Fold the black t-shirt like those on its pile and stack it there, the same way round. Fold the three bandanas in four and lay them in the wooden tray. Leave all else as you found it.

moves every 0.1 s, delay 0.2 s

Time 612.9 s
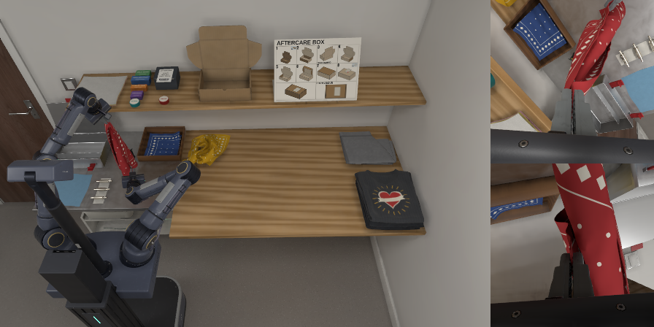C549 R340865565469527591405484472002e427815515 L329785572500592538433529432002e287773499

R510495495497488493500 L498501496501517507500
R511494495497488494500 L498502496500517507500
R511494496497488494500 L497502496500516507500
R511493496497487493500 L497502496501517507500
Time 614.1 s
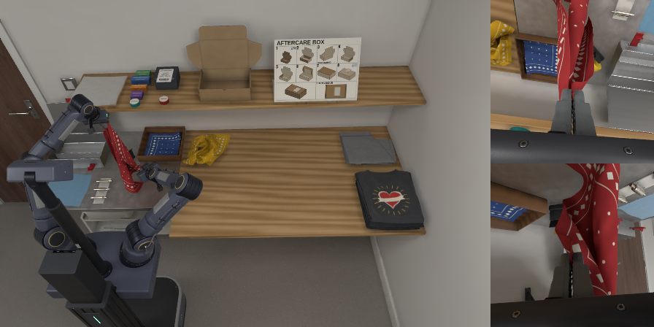C549 R356857559442552563428503431002e435787474 L326789568501591541400502498002e276769494

R517488496498492491500 L495503493501516508500
R517487496498492492500 L495503493500516507500
R518486496498491491500 L494503493500517507500
R518486496498491491500 L494504493501517507500
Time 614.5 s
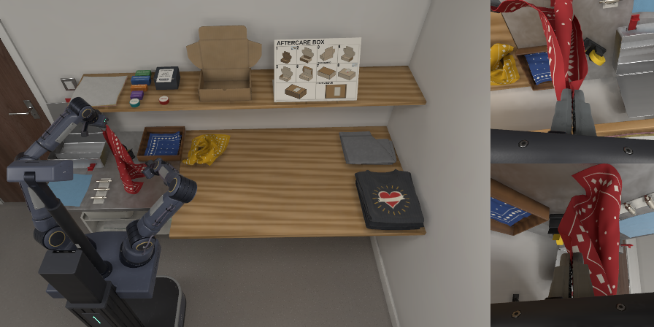C549 R364853558443562554438510423002e431781466 L324790566500591542403490523002e273768492

R519485496498492491500 L494504493501516508500
R519484495498493491500 L495503492500516508500
R518483495498492491500 L495503492500516508500
R517482495497492491500 L494504492501516507500
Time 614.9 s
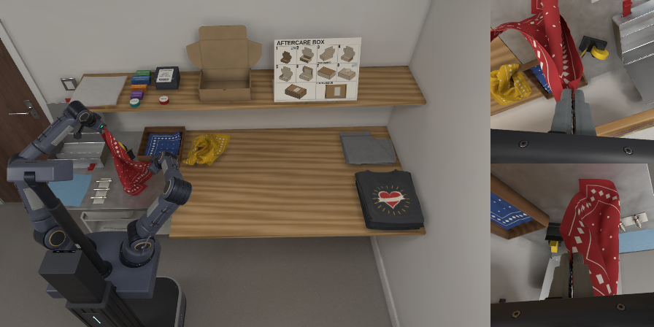C549 R372847556445571545449514415002e427777461 L322792564500590543413479545002e268767489

R517481495498492491500 L495504492501517507500
R517481495500493489500 L495503491501517508500
R517480494502495486500 L495504491501516508500
R515477493503496484500 L494504491501516508500
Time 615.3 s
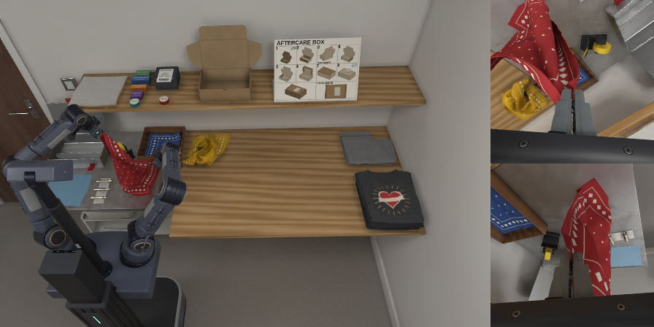C549 R380839554451579536461518410002e423774458 L320794561501590544430470564002e264766486

R515474493504496483500 L494504491500516508500
R516472494504496483500e436476488 L495504490501516508500
R515471494504496484500 L495504490501516508500
R514468494505496484500 L494504490501516508500
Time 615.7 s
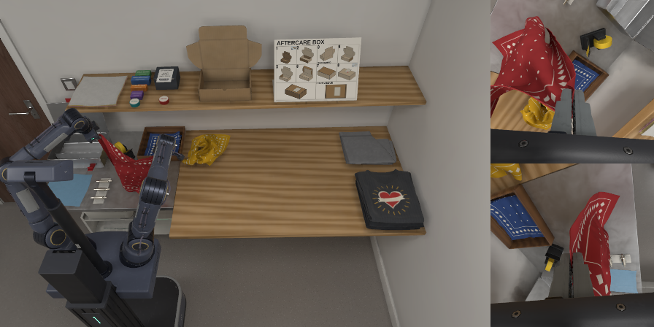C549 R387829552468587537473529408002e408766453 L318796557501590544451462578002e261766483

R515467494505497484500 L495504490501516508500
R516465494504497483500 L496504489501516509500
R516464494504496484500e475498492 L496505489501516509500
R515467494504497485500e479499493 L496504490501514507500
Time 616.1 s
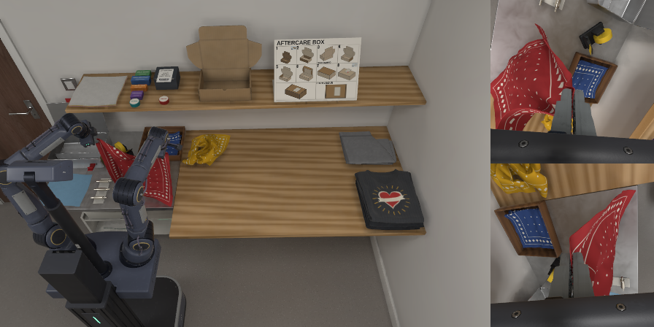C549 R394816550488590542485540409002e387761449 L316798554501589546476456586002e257765479

R512473495503497488500e486500494 L496503491500512506500
R508479496502498491500 L497502493500509504500
R506486497502499494500 L498501495500506503500
R503492498
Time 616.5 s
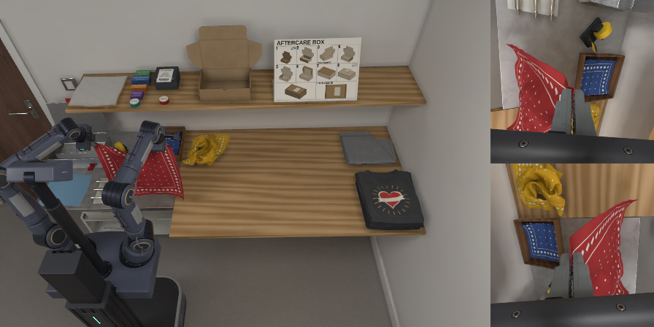C549 R399803548504589545498545411002e378760446 L314800550501588547498453588002e255765475

R501497499
hold
L500500499
hold
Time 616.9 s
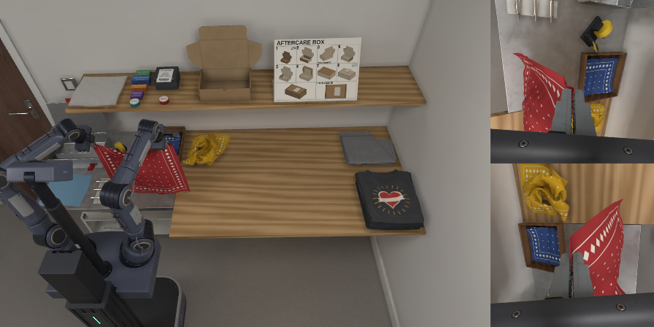C549 R400800547507588546501547411002e376760445 L314800549501588547502453588002e254765474

hold
hold
R500500498 L500500498
hold
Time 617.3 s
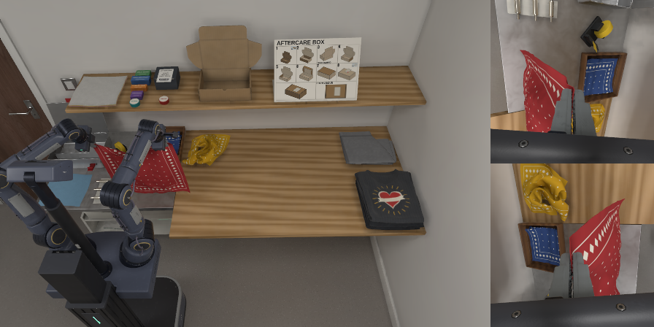C549 R400800547507588546501547411002e376760445 L314800550501588547502453588002e254765474

hold
R500499499
hold
hold
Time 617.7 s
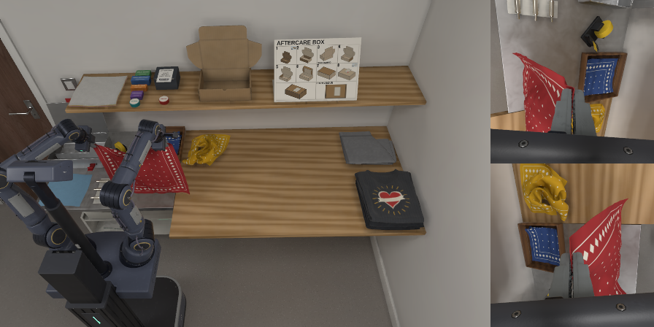C549 R400800547507588546501547411002e376760445 L314801549501588547502453588002e254765474

hold
hold
hold
hold
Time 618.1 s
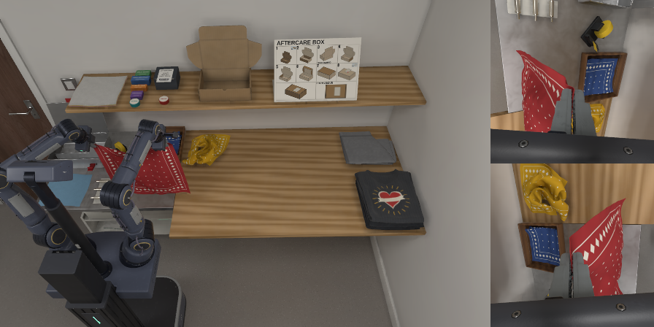C549 R401800547507588546501547411002e376760445 L314801549501588547502453588002e254765474

hold
hold
hold
hold
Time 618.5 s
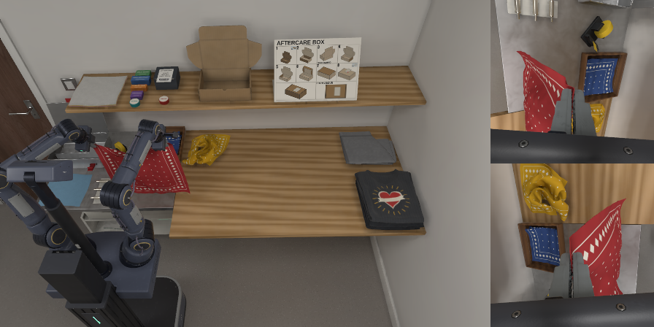C549 R401800547507588546501547411002e376760445 L314801549501588547502453588002e254765474

hold
hold
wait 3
Re509500498
Re519501496
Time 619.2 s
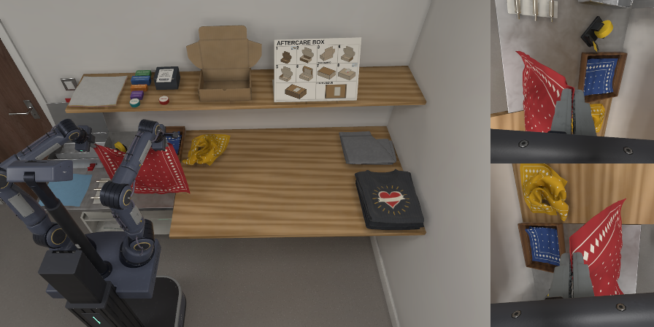C549 R401800547507588546501547411002e376760445 L314801549501588547502453588002e254765474

Re525502496
Re525503497
Re523503498
R500499499500500499500e520503499 L500499499
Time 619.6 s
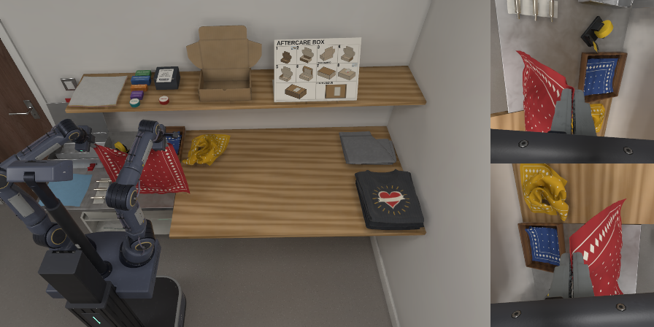C549 R401800547507588547500547412002e383761444 L314801549501589547502453588002e254765474

Re518503500
Re516503500
Re515503500
Re513503501
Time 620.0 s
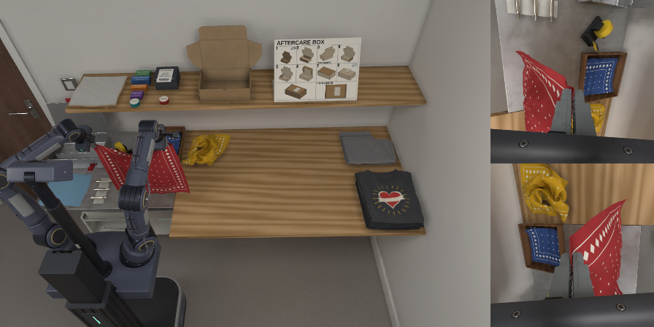C549 R401800547507588546501547411002e392762443 L314801549501588547502453588002e254765474

Re511503501
Re510503501
R500500497 L499499497
R501501493e502501495 L499500493
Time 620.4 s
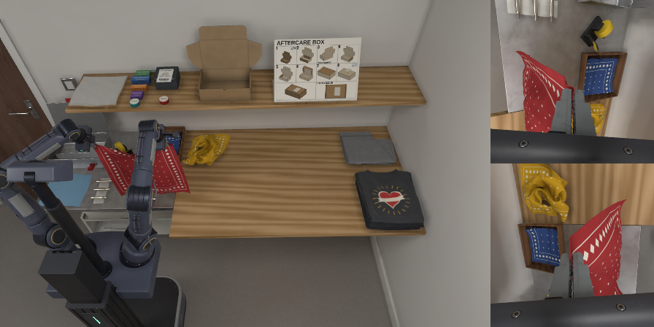C549 R401800547507588546501547411002e398763443 L314801549501588547502453588002e254765474

R502502488 L498502488
R503503484 L498503483
R505506480 L497506480
R506509477 L496509477500501500500
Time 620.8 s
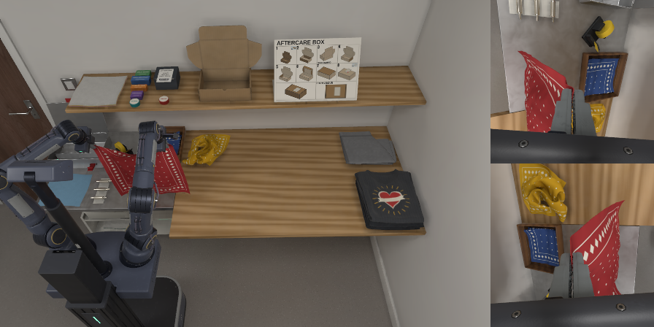C549 R401801545507588546501547411002e399764441 L314801547501588547502453588002e253765472

R506513475500499499500 L496514475
R506516474 L496516474
R505519478 L496519478500500500500
R503519486 L497519486
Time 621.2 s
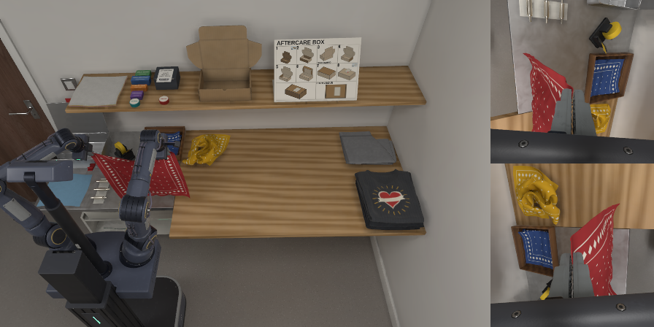C549 R403805536508588547501547412002e393764432 L313805538501588547503453588002e250764464

R501517499 L499517499
R500515514 L500515514
R500514525 L500514525
R500512531 L500513531
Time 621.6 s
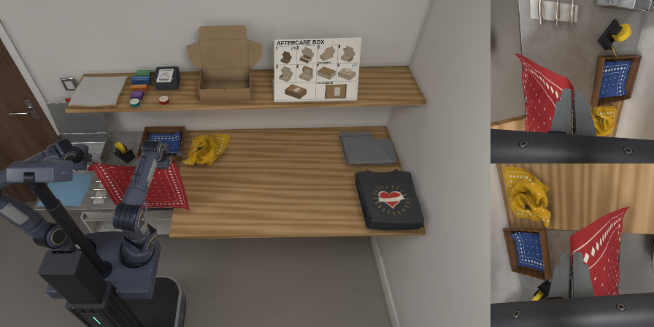C549 R405813530508588547502547412002e390766426 L311813533501588547502453588002e248765459

R500511530 L500512530
R500511528 L499511528
R499511526 L499510526
R499511525 L499510525e503504523
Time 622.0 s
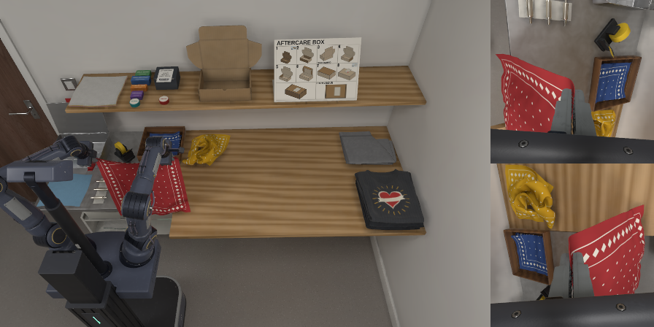C549 R405819543508588546502546411002e396764437 L312819545501588547503453588002e250765468

R500510525 L500511525
R500510526 L499511526
R499510526 L500510526
R499510525 L500510525
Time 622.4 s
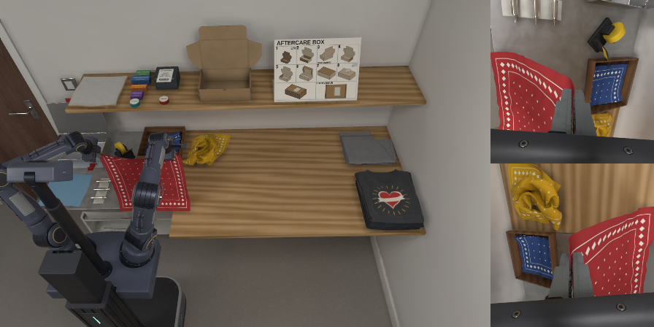C549 R405824554508588546502546411002e403764449 L312824556501588547502453588002e252766477

R500510525 L499510525
R500510525 L499510525
R500511525 L499511525
R500512525 L500512525
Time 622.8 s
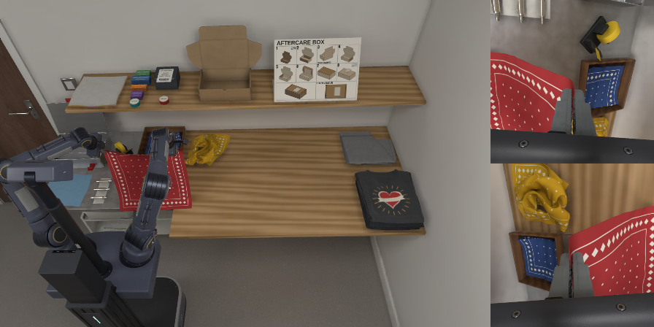C549 R406829566508588546502546411002e409767461 L312829568501588547502453588002e255768486

R499512526 L500512526
R499512527e510513530 L500512527
R499512528 L499512529
R500513528 L500513529
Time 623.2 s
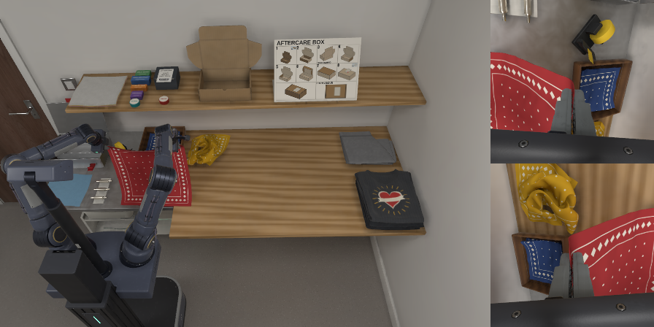C549 R406834577508588546502546411002e413771473 L313834579501588547503453588002e258772495

R499513528 L500513527
R499514526 L499514525
R500515521 L499515521
R500516516 L499517516
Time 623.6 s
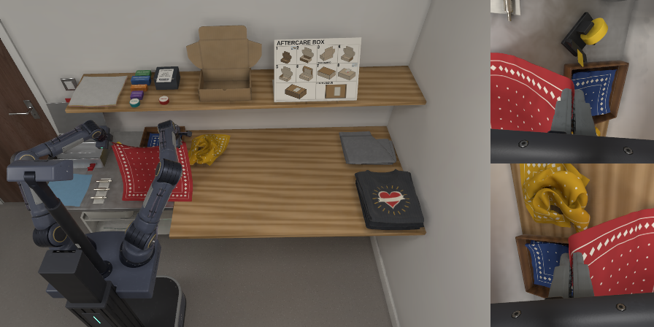C549 R406840590508588546502546411002e416777486 L313840592501588547502453588002e261777505

R500518511 L500519511
R499521507 L499522507
R499523504 L499523504
R499522502 L499522502
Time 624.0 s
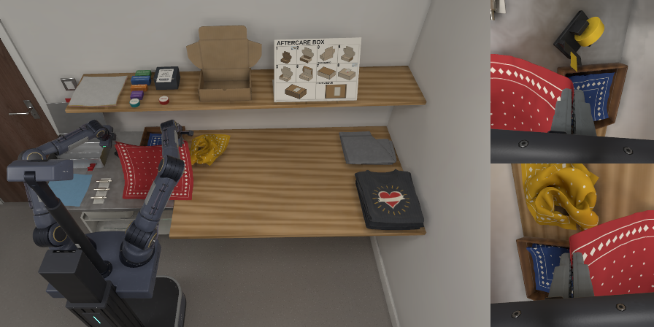C549 R407847597508588546502546411002e416782494 L313847599501588547503453588002e264782511

R500519501 L500519501
R500514499 L500514500
R499508499 L499509499
R499503499
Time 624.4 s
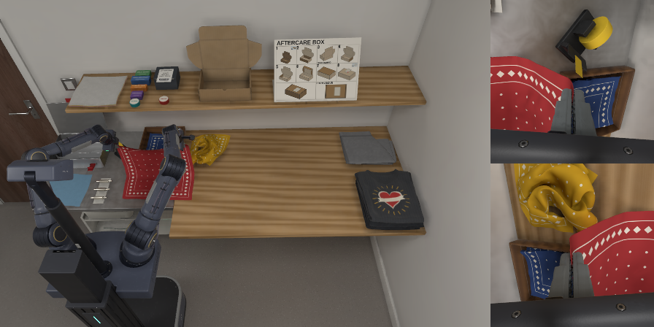C549 R406857599508588546502546411002e417784497 L313857601501588547503453588002e265784514

hold
hold
hold
hold
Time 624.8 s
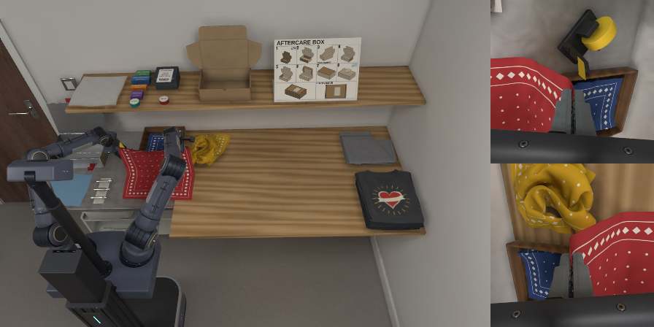C549 R406860599508588546502546411002e417785498 L313860601501588547502453588002e265785515

hold
hold
R500501497 L501501497
R501504494501501501500 L502504495
R501507491 L503508492500501500500
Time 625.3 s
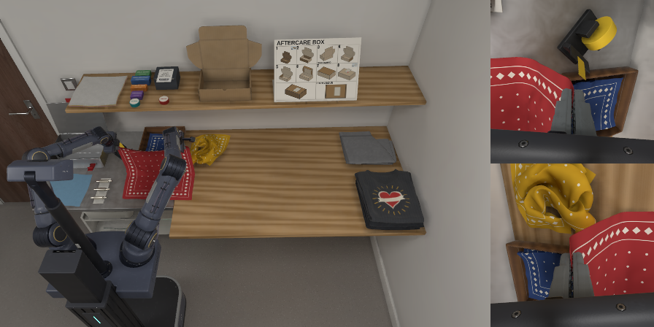C549 R406860599508588546502546411002e417785498 L313859601501588547502453588002e265785515

R501510487500501501500 L504511490
R502512484500501501500 L504513486501501500500e498501500
R502514481501501501500 L504514483501501500500e499499498
R502514479501501501500 L504514481e501497497
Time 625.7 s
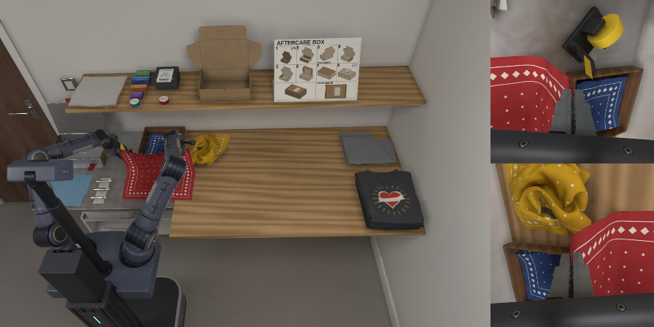C549 R407863596507588547500547412002e418784496 L314863599502588547503453588002e265785515

R501512479 L504513480
R501513478501500500500 L503513479501500500500
R501513478 L503513480
R501513479501500500500 L502514480501501500500
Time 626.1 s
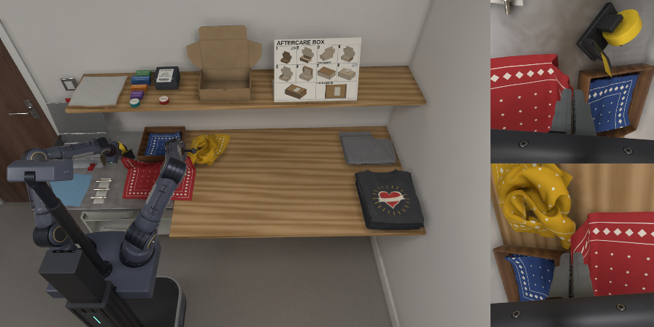C549 R408869588507588548498548412002e419782491 L316869591502588548504452588002e265783513

R501514480502500500500 L501515480502501500500
R500515480 L501514480502500500500
R500515480502500500500 L502514480502500500500
R500515481503500500500 L501515481502500500500
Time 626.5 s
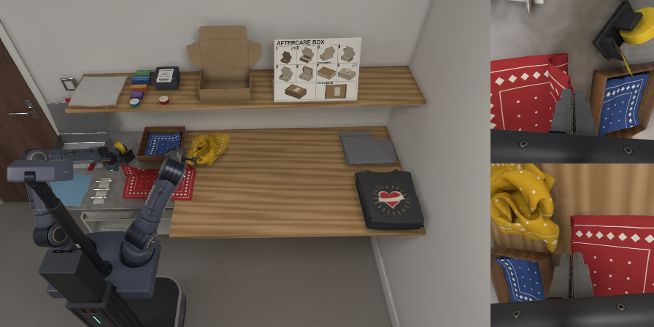C549 R408875579507587550498550413002e418779487 L317875583502587550504450587002e267781511

R500515481503499499500 L501517481502500500500
R500516481503500499500e492496501 L500517481503500500500
R500516482503500500500e493498503 L500517482503500500500
R499516482502500500500e501502503 L500516483503500500500
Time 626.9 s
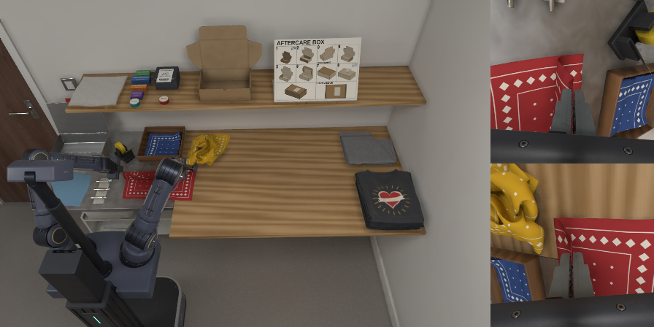C549 R408882571507585553499553415002e415777486 L318882575502585552504448585002e270779509

R499516483502500500500e514508501 L499516484503500500500
R500517484503500500500e524514499 L499516484503500500500
R500518484504499500500 L499518483503500500500
R499517484504499500500 L499518484503500500500
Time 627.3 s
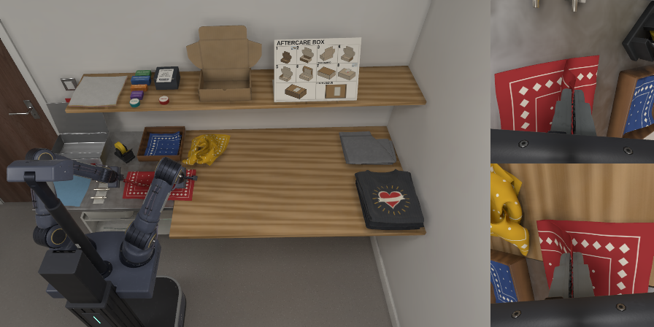C549 R408889564507583555499555417002e416778487 L318889568503583556504444583002e275779510

R499517484504500500500 L499519483503500500500
R499518484504500500500 L499519484504500500500
R499519485504500500500 L500519484504500500500
R499518487504500500500 L500518487504500500500
